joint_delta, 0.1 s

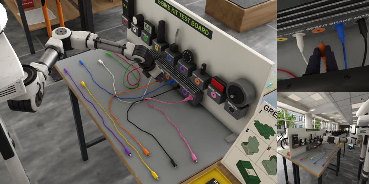R joints -50 96 94 100 -71 -66 -56, 868 0 57, 50 0 -86, 0 -100 0, 13. Torso joints 602. Base. Camera 141 -952 1036, 40 63 -67, 84 -54 0

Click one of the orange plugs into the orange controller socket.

R510493498476506511515487
